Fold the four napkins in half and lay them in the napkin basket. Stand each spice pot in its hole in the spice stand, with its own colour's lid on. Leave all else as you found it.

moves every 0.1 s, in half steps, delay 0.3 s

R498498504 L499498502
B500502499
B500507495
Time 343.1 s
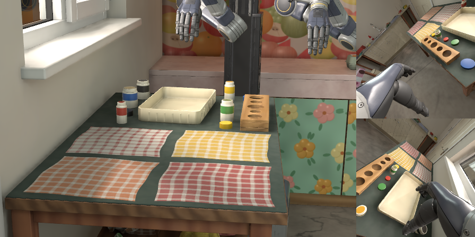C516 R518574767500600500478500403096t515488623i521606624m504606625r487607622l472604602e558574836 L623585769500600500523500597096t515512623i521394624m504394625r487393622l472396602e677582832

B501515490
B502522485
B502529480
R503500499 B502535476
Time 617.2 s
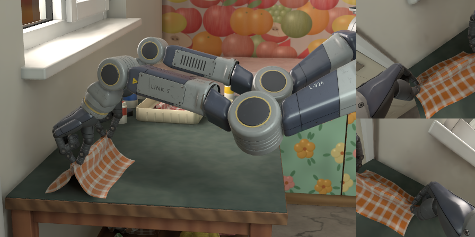C516 R460614602497599487402500522000t515538624i517553624m507545563r490543556l478542551e559583582 L449615554503599513598500479000t516458623i516443624m506455563r490457556l478458551e539579501

R506460501 L506456501t502485494
R507456499t502518493i503485493 L506454501
R509456500 L507452499i501516494
R512454499e492474494 L512452499
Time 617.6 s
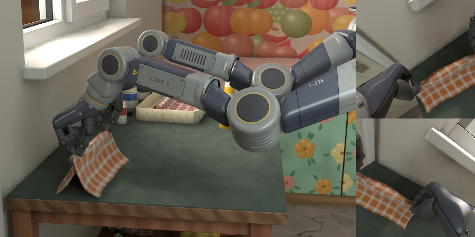C516 R460608602498599487402500521000t515538624i517552624m507545563r490543556l478542551e558581582 L450609554503599513598500479000t516458623i517443624m506455563r490457556l478458551e539577501

R514452498i502484493 L515452497
R518454496501498498500 L520452497i503516493e494478490
R522454496 L523456494t502484493
R526462493500500500500t503518493 L528462494
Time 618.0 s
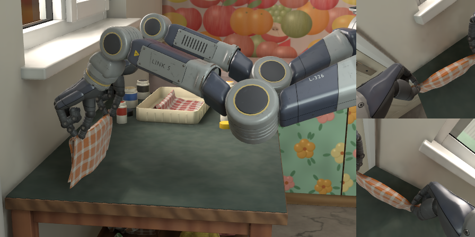C516 R462598601498599487402500521000t515539624i518552624m507545563r490543556l478542551e557577580 L451598554503599513598500479000t516458623i516443625m506455563r490457556l478458551e538573500

R528468494 L530470495
R534476495 L535476493
R539480494 L539480494499500497500
R539486494 L539486494
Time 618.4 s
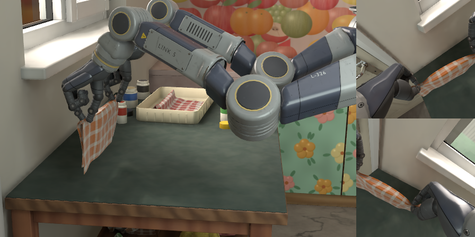C516 R467590600498599487402501520000t514538624i517552624m507545563r490543556l478542551e557574578 L456589553503599513598500479000t516458623i516443624m506455563r490457556l478458551e537571496

R535490493 L537490494
R527496496 L528496494500498500500
R520498497 L520498497
hold
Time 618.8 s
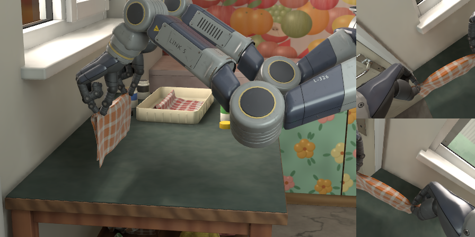C516 R474586599498599487402500520000t514538624i517552624m507545563r490543556l478542551e560575573 L464586551503599512598499479000t516458623i516443624m506455563r490457556l478458551e538573493

R504500500 L504498500
hold
hold
hold
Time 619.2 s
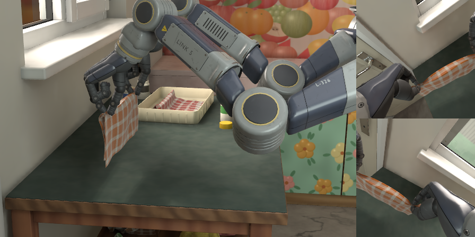C516 R477585598498599487402501520000t514538624i517552624m507545563r490543556l478542551e561577572 L467586550503599512598499480000t516458623i516443624m506455563r490457556l478458551e539575490

hold
hold
hold
B500498500
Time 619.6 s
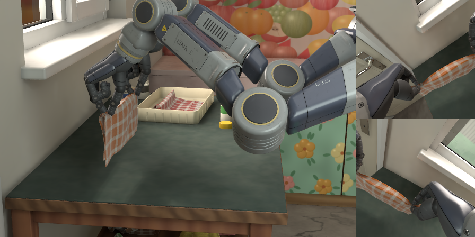C516 R477586598498599487402501520000t514538624i517552624m507545563r490543556l478542551e561577572 L468585550503599512598499480000t516458623i516443624m506455563r490457556l478458551e539575490

B500494500
B500487500
B500480500
B500472500
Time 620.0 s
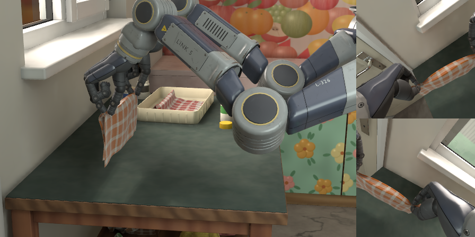C516 R477586598498599487402501520000t514538624i517552624m507545563r490543556l478542551e562577572 L468586551503599513598499480000t516458623i516443624m506455563r490457556l478458551e539575491

B500466500
B500460500
B500455500
B500450500
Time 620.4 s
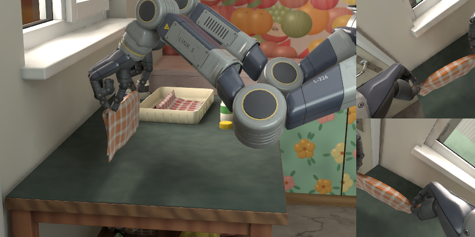C516 R479586608498599487402501520000t514538624i517552624m507545563r490543556l478542551e563577580 L469586560503599513598499480000t516458623i516443624m506455563r490457556l478458551e540575499

B500446499
B500441499
B500437500
B500435500
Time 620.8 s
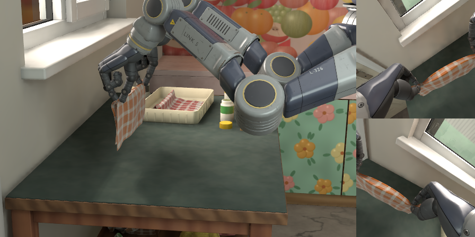C516 R481586629498599487402501520000t514538624i517552624m507545563r490543556l478542551e565577600 L472585581503599513598499480000t516458623i516443624m506455563r490457556l478458551e543575519

B500433500
B500431500
B500429500
B500429499
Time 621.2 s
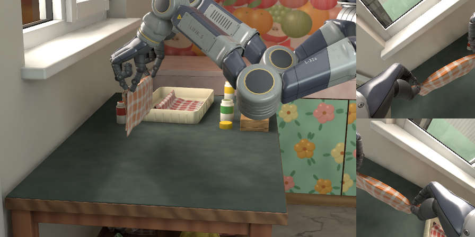C516 R485586657498599487402501520000t514538624i517552624m507545563r490543556l478542551e569577627 L475585610503599512598499480000t516458623i516443624m506455563r490457556l478458551e546575546

B500430499
B500431500
B500432500
B500435500
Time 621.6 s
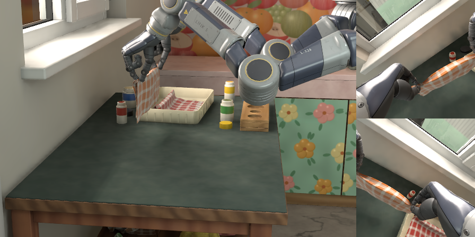C516 R489586689498599487402501521000t514538624i517552624m507545563r490543556l478542551e573577658 L479585641503599512598499479000t516458623i516443624m506455563r490457556l478458551e550575577

B500438500
R503498499 B500442500
B500446500
B500451500
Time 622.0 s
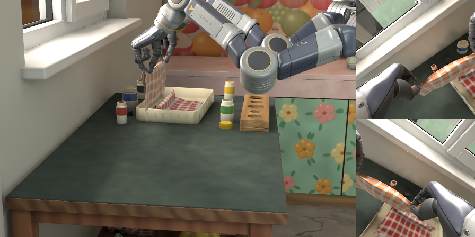C516 R493586718498599487402501521000t514538624i517552624m507545563r490543556l478542551e577577688 L483585671503599512598499480000t516458623i516443624m506455563r490457556l478458551e554575607

B500456500
B500462499
B500468499
B500474500
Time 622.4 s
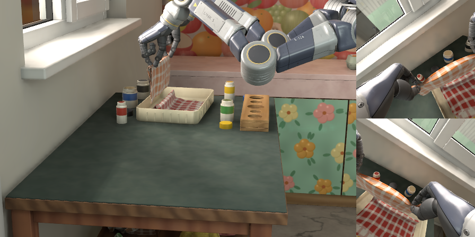C516 R497586742498599487402501521000t514538624i517552624m507545563r490543556l478542551e580577712 L486585694503599512598499480000t516458623i516443624m506455563r490457556l478458551e557575631

B500481501
B500488500
B500494500
hold
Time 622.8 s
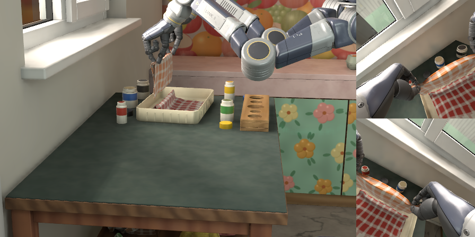C516 R498586755498599487402501521000t514538624i517552624m507545563r490543556l478542551e582577727 L488585708503599512598499479000t516458623i516443624m506455563r490457556l478458551e559575646

hold
hold
hold
hold
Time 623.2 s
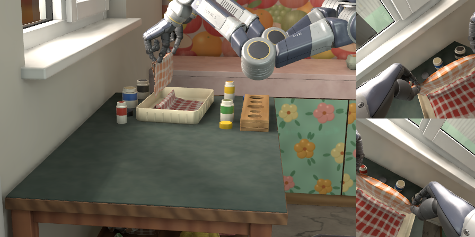C516 R499586757498599487402501521000t514538624i517552624m507545563r490543556l478542551e583577730 L488585709503599512598499479000t516458623i516443624m506455563r490457556l478458551e560575649

R512498499 L512498499
R522498498 L522498498
R531498496 L531500496
R538500497 L538498497
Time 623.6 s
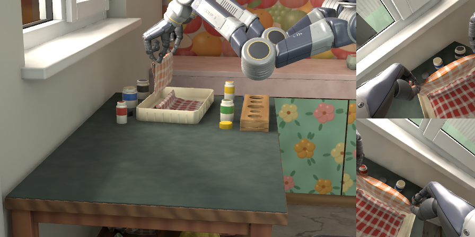C516 R499586757498599487402501521000t514538624i517552624m507545563r490543556l478542551e583577730 L489585709503599512598499479000t516458623i516443624m506455563r490457556l478458551e560575649

R539500495 L539500495
R539500495 L539500495
R539500495 L540500496
R539500495500500500500 L539500494
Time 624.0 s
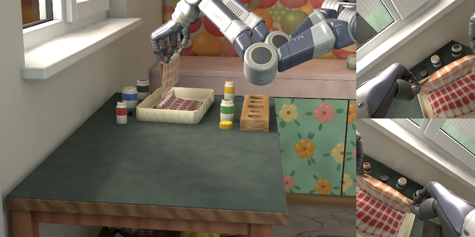C516 R506586756498599487402501521000t514538624i517552624m507545563r490543556l478542551e585580728 L495585708503599512598500480000t516458623i516443624m506455563r490457556l478458551e561578647

R539500494 L539502494
R539502494 L540502496
R539504494e519512485 L539502494e510512485
R541506494 L540506492e511514483
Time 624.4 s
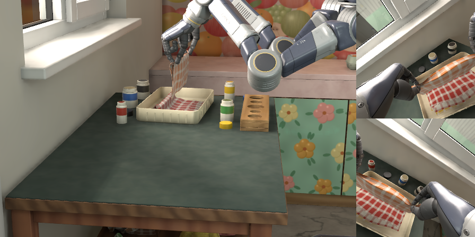C516 R514586755497599487402500521000t514538624i517552624m507545563r490543556l478542551e589584725 L504586707503599513598500480000t516458623i516443624m506455563r490457556l478458551e564582644

R539508494 L539508494e512516486
R537510494 L537510494
R532514494 L531514496
R527520496 L527520496
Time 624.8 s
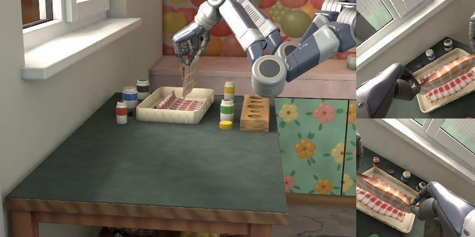C516 R522587753497599487402500521000t514538624i517552624m507545563r490543556l478542551e594588722 L512587705503599512598500480000t516458623i516443624m506455563r490457556l478458551e566586641

R522528498 L522526498
R514532498 L514532498
R506530501 L507530499
R502526501 L502526501
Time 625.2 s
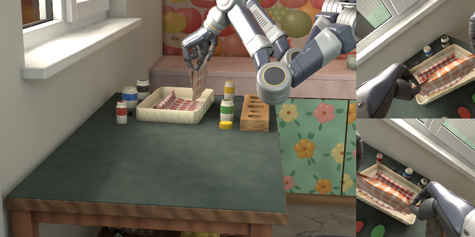C516 R529591752498599487402500521000t514538624i517552624m507545563r490543556l478542551e599592720 L519591704503599512598499480000t516458623i516443624m506455563r490457556l478458551e569590639

R500520500 L499518502
R499512502 L499512502
hold
hold
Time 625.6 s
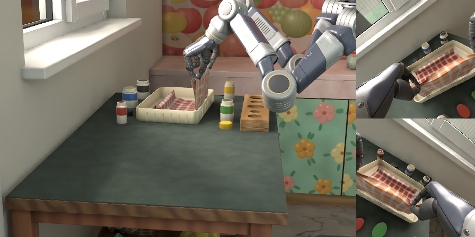C516 R530598751498599487402501521000t514538624i517552624m507545563r490543556l478542551e603597721 L519598704503599512598499479000t516458623i516443624m506455563r490457556l478458551e573595638

R502500501 L502500501
hold
hold
hold
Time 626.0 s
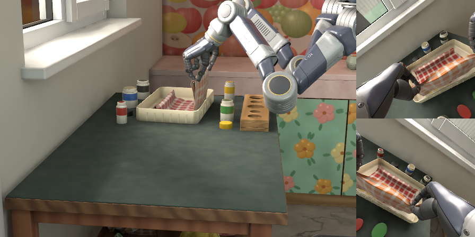C516 R529599751498599487402501521000t514538624i517552624m507545563r490543556l478542551e603598721 L519599704503599512598499479000t516458623i516443624m506455563r490457556l478458551e574596638

hold
hold
hold
hold
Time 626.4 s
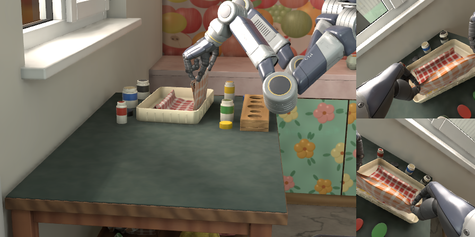C516 R529599751498599487402501521000t514538624i517552624m507545563r490543556l478542551e603599721 L519599704503599512598499479000t516458623i516443624m506455563r490457556l478458551e574596638

R499504502499500502500 L499504502
R495510502 L494510503
R486512502 L487512504501500503500
R479512505 L480512503
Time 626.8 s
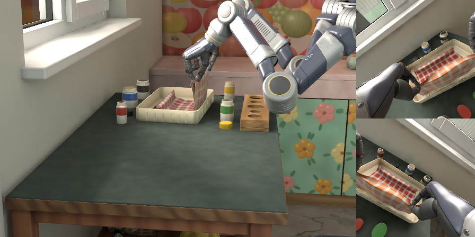C516 R529599751498599487402500521000t514538624i517552624m507545563r490543556l478542551e603599721 L519599704503599512598499479000t516458623i516443624m506455563r490457556l478458551e574596638

R477512506 L478510504
R477510506 L477510506
R478512507 L478512507
R481516506e495498502 L481516506
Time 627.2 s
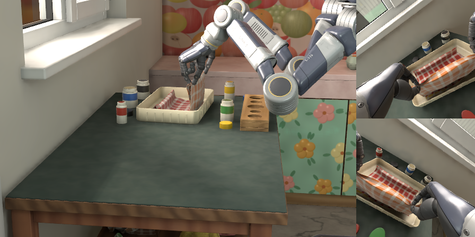C516 R525602752497599487402500521000t514538624i517552624m507545563r490543556l478542551e603599723 L515602704503599513598500479000t516458623i516443624m506455563r490457556l478458551e574597638

R484520505e499500502 L484520505
R484520505 L484520505
R484522505 L484520505
R484522505 L484520505
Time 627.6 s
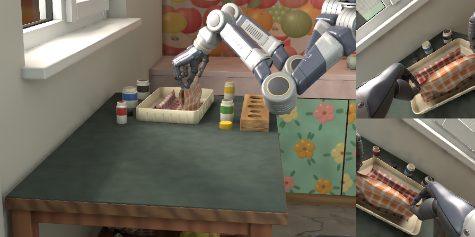C516 R520606753497599487402500521000t514538624i517552624m507545563r490543556l478542551e601599724 L510606705502599513598500479000t516458623i516443624m506455563r490457556l478458551e574597639

R484520505 L482520504
R484520505 L482520504
R481518506 L482518504e495494502
R482518504 L482518504
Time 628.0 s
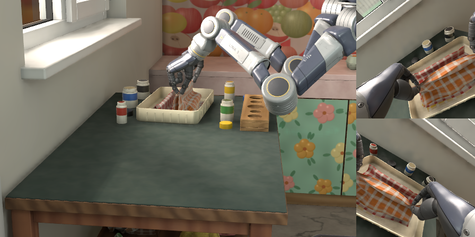C516 R516611754498599487402500521000t514538624i517552624m507545563r490543556l478542551e601599725 L506610706502599513598500479000t516458623i516443624m506455563r490457556l478458551e574598641

R485516503 L484514505
R487512504 L488512505
R491508504 L492508503
R495504502 L495504502
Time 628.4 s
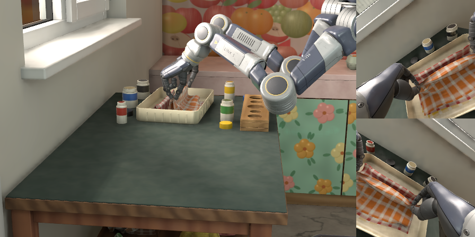C516 R512615755498599487402500521000t514538624i517552624m507545563r490543556l478542551e600600727 L501615707502599513598500479000t516458623i516443624m506455563r490457556l478458551e573597641

hold
hold
L502498501
hold
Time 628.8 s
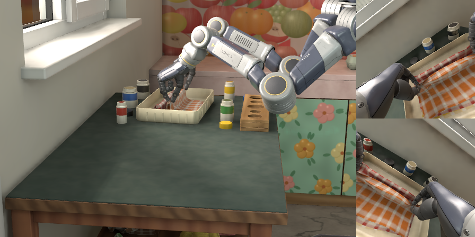C516 R509617755497599487402500521000t514538624i517552624m507545563r490543556l478542551e599600728 L499617708502599513598500480000t516458623i516443624m506455563r490457556l478458551e573597642

R502500501 L502500501
R496502503499500497500 L496502503499500497500
R491506504499500493500 L492506503497500492500
R486508506498500490500 L487508504498500487500
R484510505498500487500 L484510505498500487500
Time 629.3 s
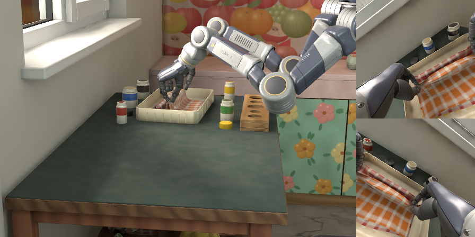C516 R509617755498599487402500521000t514538624i517552624m507545563r490543556l478542551e599600728 L499617708503599513598500479000t516458623i516443624m506455563r490457556l478458551e573597642

R484512505497500485500 L484510505496502487500
R485510503497500485500 L485508503497500485500
R487508504498500487500 L487508504498500486500
R488508505498500487500 L489508503498500487500
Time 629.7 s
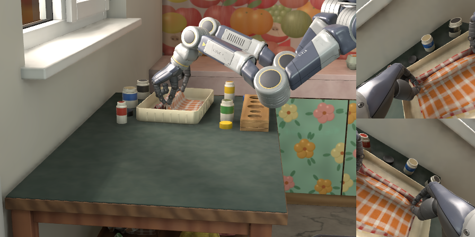C516 R506619756506599485403509520000t514538624i517552624m507545563r490543556l478542551e594596730 L496619708512599510597491479000t516458623i516443624m506455563r490457556l478458551e570594645

R489508503498500487500 L490508502497500489500
R492506503498500490500 L492506503498500490500
R495504502499500493500 L494504503497500492500
hold
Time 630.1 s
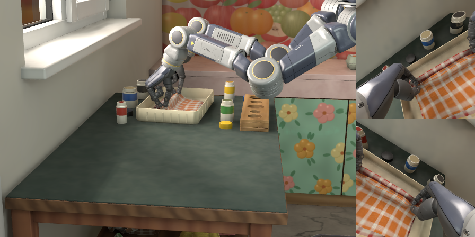C516 R503622757517597483404521520000t514538624i517552624m507545563r490543556l478542551e588591733 L493622709523597508596479479000t516458623i516443624m506455563r490457556l478458551e565589650

R500500500498500499500 L502500501
L503500499500500500500
hold
hold
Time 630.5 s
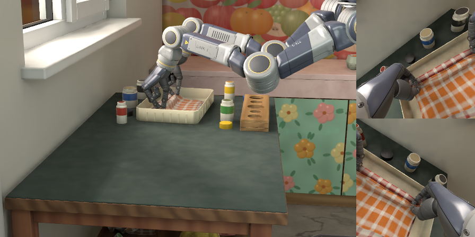C516 R502623757522596482405525520000t514539624i517552624m507545563r490543556l478542551e585588736 L492623710527596507595475480000t516458623i516443624m506455563r490457556l478458551e563585654

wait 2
R504498502501500498500 Lt502484494
Rt502511496i501491496m500500502r500499502l500499501 L500498500t501491496i502510496m500500502r500501502l500501501
R502498501t501499500i499504500m500499507r500499503l501498506 Lt500505500i500499500m500500505r500502507l501501503
Rt501490501i499513501m500499506r500498508l501498505 Lt499514501i499491501m500502508r500502506l501503506
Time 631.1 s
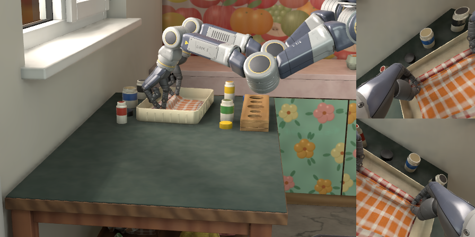C516 R501623757522596482405526520000t514538624i517552624m507545563r490543556l478542551e585588736 L492623709528596507594474480000t516458623i516443624m506455563r490457556l478458551e563585654

Rt501488501i498514501m500499508r500499505 Lt499516501i498489501m500501509l501502507
Rl500500502 Lr500500502
R500498500t500495500r500500502l500500502 L502498501501498498500t500505500i499497500m500500502r500500502
Rt500499500i500501500m500500502 Lm500500502r500500502l500500502
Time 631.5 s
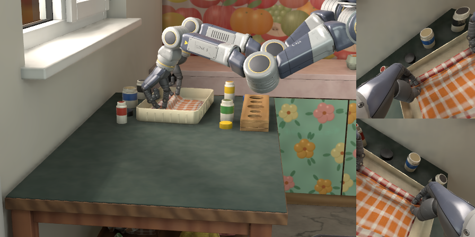C516 R502623757523596482406526520002t515534624i516559625m507544569r490541561l479539556e585588736 L491623709528596507594474480002t515465623i516439625m506457569r490459562l479460555e563585654

Rr500500502l500500502 L500498500500500500500r500500502l500500501
Rr500500502 Lr500500502
Rl500500502 L503498499
hold
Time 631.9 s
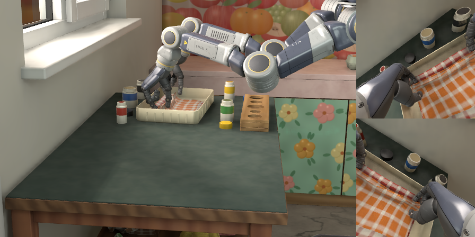C516 R501623757523596482406526520013t515527624i515567625m507543574r490541564l478539558e584588736 L491623710528596508594474480013t515473624i515434625m506457574r490459564l479461559e563585654

hold
R502488501501500503500 L503488499501500503500
R503476504500500504500 L501476498500500504500
R503464504501500507500 L502464496501500507500
R504456502503500508500e499488488 L504456497502500510500
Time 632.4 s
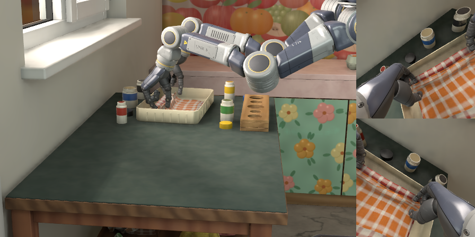C516 R501622757523596482406526520013t515527624i515567625m507543574r490541566l478539560e584588736 L491622709528596508594474480013t515473624i515434625m506457574r490459566l478461560e563585654

R509454500502500510500e502488483 L509454496502500510500
R513456500502500513500 L512456495502500513500
R518458500504500513500 L518458496502500513500
R522460498502500513500 L522460496502500513500e507504474
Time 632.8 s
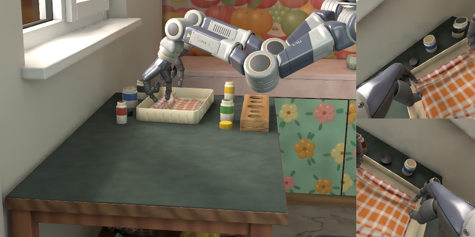C516 R501614758517597483404520520013t515527624i515567625m507543574r490541566l478539560e585586735 L491614709522597508596480480013t515473624i515434625m506457574r490459566l478461560e563584652

R524464497501500512500 L525464495502500513500
R524470497502500510500 L522470496502500510500
R520478497503500508500 L519478499502500505500
R514486498 L514486498500500504500
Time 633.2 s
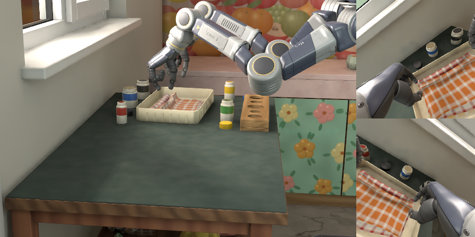C516 R505606758507599485403510521013t515527624i515567625m507543574r490541566l478539560e587587730 L494605707512599511597490480013t515473624i515434625m506457574r490459566l478461560e564585647

R506492501499500502500 L507494499501500503500
hold
R502500501500500500500 L502498501
hold
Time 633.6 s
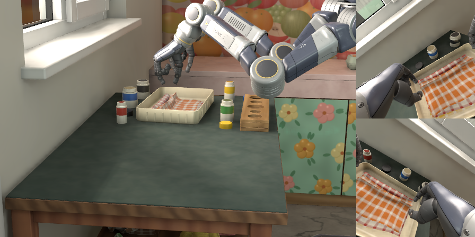C516 R508601757502599487402505521013t515527624i515567625m507543574r490541566l478539560e590589728 L497601707507599511598495480013t515473624i515434625m506457574r490459566l478461560e566587644

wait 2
Lt500500501i500498501
Lt500509502i500488502m499499511
Lt500523502i504475502m498487533
Lt500533500i507467499m498458548
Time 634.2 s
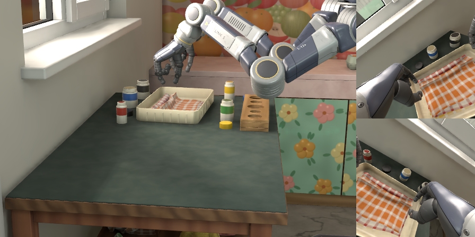C516 R508601757502599486402505521013t515527624i515567625m507543574r490541566l478539560e590589728 L497601707507599512598495480013t515473624i515434625m506457574r490459566l478461560e566587644

Lt500531497i506474497m499445539
Li506484497m502450519
Lm502471502
Lm502488499
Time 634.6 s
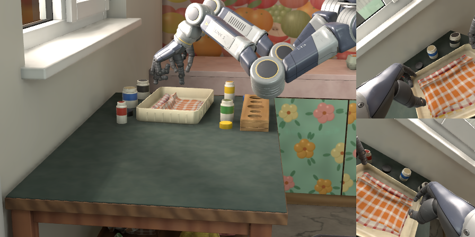C516 R508601757502599486402505521013t515527624i515567625m507543574r490541566l478539560e590589728 L497601707507599512598495480064t515499626i519404627m504435617r490459566l478461560e566587644

hold
hold
hold
Rt500499500i500502501m499500501
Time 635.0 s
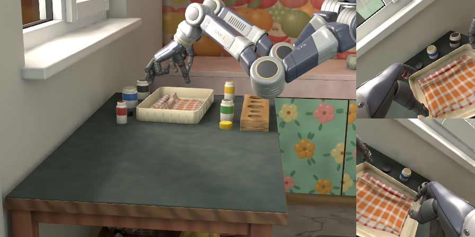C516 R508601757502599486402505521013t515527624i515567625m507543574r490541566l478539560e590589728 L497601707507599512598495480096t515512623i524394624m507394625r490459566l478461560e566587644

Rt500491502i500511503m499501512
Rt500477502i502524502m498513534
Rt500467500i506532499m499544548
Rt500469496i506527496m498558538
Rt500481496i507517496m502545517
Rm502527502
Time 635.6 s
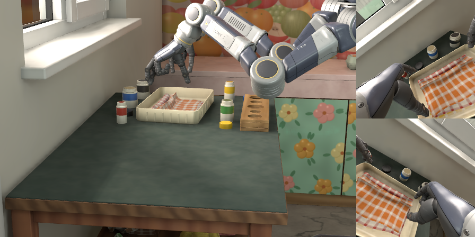C516 R508601757502599486402505521037t515513627i516583628m505547597r490541566l478539560e590589728 L497601707507599512598495480096t515512623i524394624m507394625r490459566l478461560e566587644

hold
hold
Rt500499500m500502500
Rm500501500
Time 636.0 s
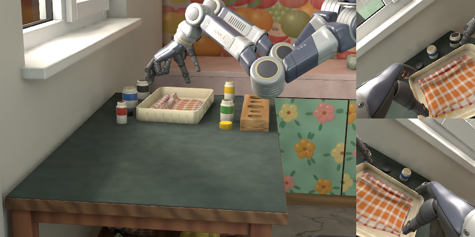C516 R508601757502599486402505521096t515489623i523602626m506602625r490541566l478539560e590589728 L497601707507599512598495480096t515512623i524394624m507394625r490459566l478461560e566587644

R509496505502498501500t500513502i500495500m500492500 L509496500499502502500t500487502i500511501m500508500
R520490508504496502500t500516502i500491500m500488500 L522490500496504503500t500483502i500515501m500512500
R535486511506494501500m500488500 L538486497494506503500t500484501i500514501m500512500
R548484516508490502500t500509499i500496498m500488500 L554484496493508505500t500496500i500504500m500511500
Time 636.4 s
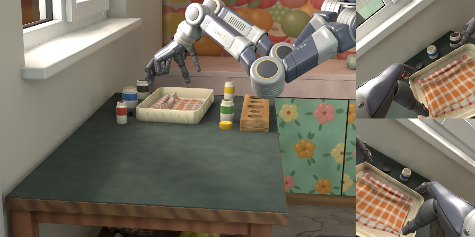C516 R508601757502599487402505521096t515488623i524602626m506606625r490541566l478539560e590589728 L498601707507599512598495480096t515512623i524394624m507394625r490459566l478461560e566587644

R554486517510488503500t500501499i500494499m500494500 L561484496493510505500t500498500i500504500m500505500
R556488518510488503500t500503500i500497500m500495500 L564488495491510504500t500498500i500499500m499500500
R558490519509488500500t500503500i500495500m500496500 L564492495491510504500t500491500i500502500m499500500l500500499e512506481
R557494521509488500500t500503500i500501500m500499500 L562494494491510504500t500499500m500502500l501500500
